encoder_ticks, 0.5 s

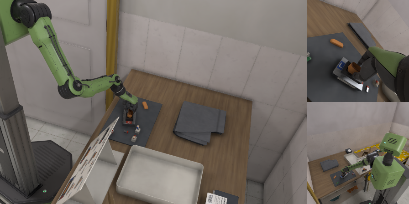R joints -15 39 87 -62 69, 339 -512 68, -12 -9 -99, 53 -85 1, 9, tips 15 31 124, 15 67 126, 7 44 66, -10 41 59. Torso joints 886. Camera -731 -1205 1312, 66 34 -67, 54 -83 11
1880,2497,3033,1344,2831,9,15,31,124,15,67,126,7,44,66,-10,41,59,886

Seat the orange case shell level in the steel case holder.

1878,2495,3032,1346,2831,13,15,28,124,15,70,126,7,44,66,-10,41,59,886
